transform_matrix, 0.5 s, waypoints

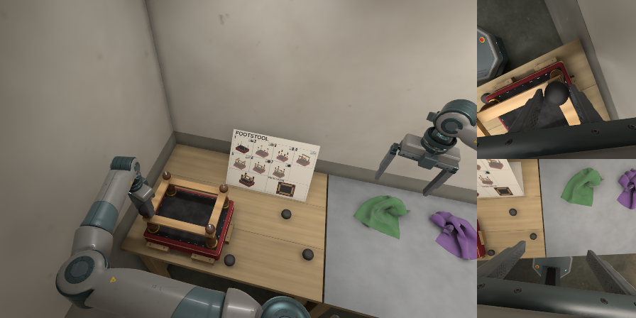R 603 32 516, 0 0 -100, 0 -100 0, 128. L 282 823 253, 0 0 -100, 10 100 0, 56. Base. Camera -44 301 1176, 59 25 -76, 42 -91 3
right matrix: 1.000 0.000 -0.002 0.603 0.000 -1.000 -0.002 0.032 -0.002 0.002 -1.000 0.516; gripper: 0.128
left matrix: -0.995 0.097 -0.001 0.282 0.097 0.995 -0.002 0.823 0.001 -0.003 -1.000 0.253; gripper: 0.056
base: 0.000 0.000 0.000

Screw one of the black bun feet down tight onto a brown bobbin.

right matrix: 1.000 -0.001 -0.002 0.603 -0.001 -1.000 -0.001 0.032 -0.002 0.001 -1.000 0.516
left matrix: -0.895 0.446 -0.003 0.282 0.446 0.895 -0.003 0.822 0.002 -0.004 -1.000 0.252; gripper: 0.008
